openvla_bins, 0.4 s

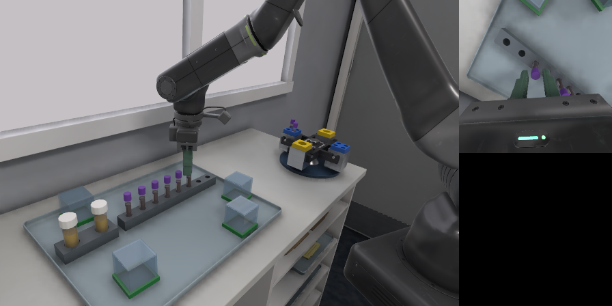R -107 38 757, -8 90 42, 6 43 -90, 25. Base. Camera 1264, 8 -90 -42

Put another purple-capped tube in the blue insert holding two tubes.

128 128 128 128 128 128 43 128 128 128
